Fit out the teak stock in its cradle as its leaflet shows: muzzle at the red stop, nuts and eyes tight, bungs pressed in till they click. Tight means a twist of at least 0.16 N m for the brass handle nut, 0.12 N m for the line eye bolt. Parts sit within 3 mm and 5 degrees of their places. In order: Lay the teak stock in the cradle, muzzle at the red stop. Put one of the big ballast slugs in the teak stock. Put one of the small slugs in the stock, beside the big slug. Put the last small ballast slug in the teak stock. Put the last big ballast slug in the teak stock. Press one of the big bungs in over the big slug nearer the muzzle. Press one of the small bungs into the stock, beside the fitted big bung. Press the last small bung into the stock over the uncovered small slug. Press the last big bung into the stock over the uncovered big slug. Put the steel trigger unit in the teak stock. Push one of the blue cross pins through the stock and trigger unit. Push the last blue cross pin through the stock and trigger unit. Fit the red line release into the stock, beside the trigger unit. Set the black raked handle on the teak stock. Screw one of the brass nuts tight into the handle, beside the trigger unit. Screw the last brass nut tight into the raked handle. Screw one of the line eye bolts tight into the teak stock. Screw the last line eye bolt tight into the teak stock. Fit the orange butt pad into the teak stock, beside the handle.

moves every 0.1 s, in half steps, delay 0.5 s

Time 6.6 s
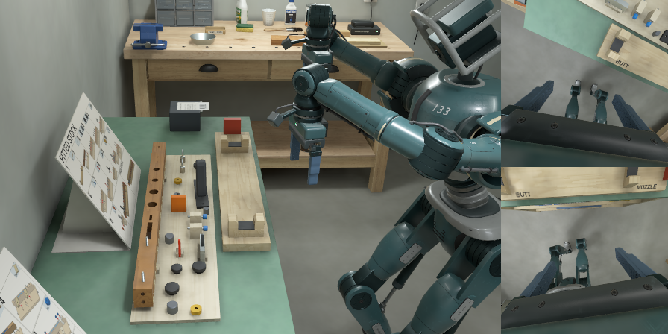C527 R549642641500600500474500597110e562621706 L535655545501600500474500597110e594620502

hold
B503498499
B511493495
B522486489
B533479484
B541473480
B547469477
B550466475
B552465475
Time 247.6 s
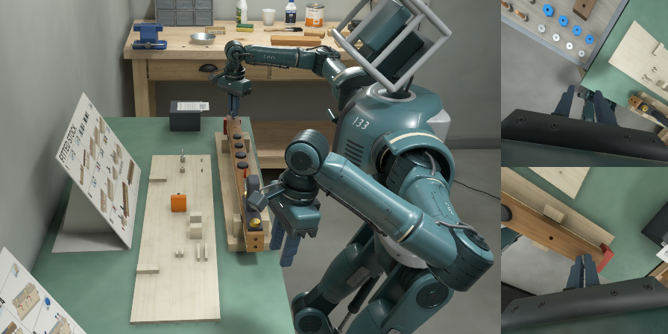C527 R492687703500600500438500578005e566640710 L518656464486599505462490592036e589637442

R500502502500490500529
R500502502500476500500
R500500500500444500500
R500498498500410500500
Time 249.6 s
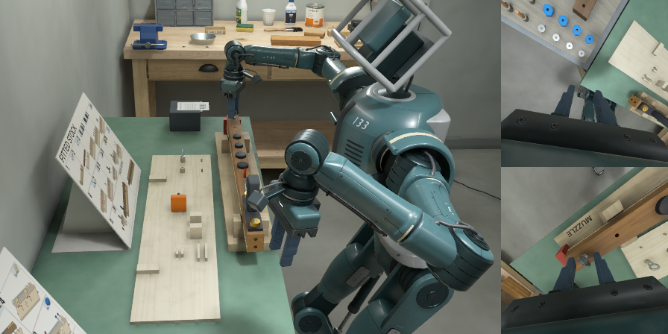C527 R492687703500600500491500400034e566640710 L518656464486599505462490592036e589637442

R500500500500392500500
R500500500500392500500
R500500500500392500500
R500500500500394500500
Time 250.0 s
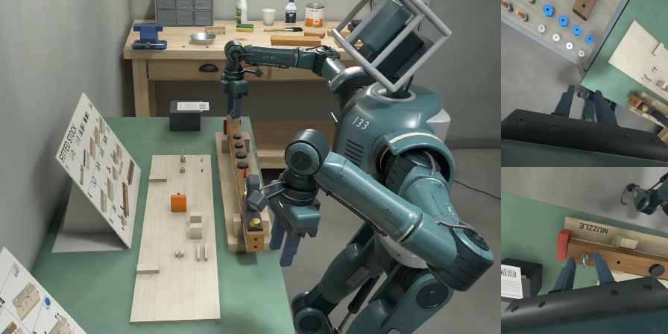C527 R492687703500600500559500419034e566640710 L518656464486599505462490592036e589637442

R500500500500394500500
R500500500500392500500
R500500500500392500500
R500500500502392500500
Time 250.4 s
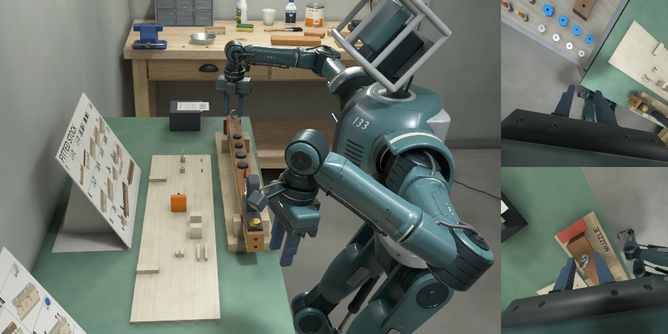C527 R492687703500600500599500488034e566640710 L518656464486599505462490592036e589637442

R500500500502392500500
R500500500500400500495
R500500502500442500500
R500500502500486500495
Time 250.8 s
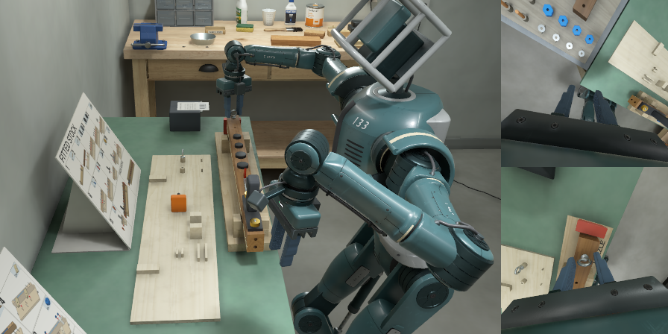C527 R492687703500600500570500572034e566640710 L518656464486599505462490592036e589637442

R500500500500506500500
R500500498500510500495
R500500500500520500500
R500500500500534500495
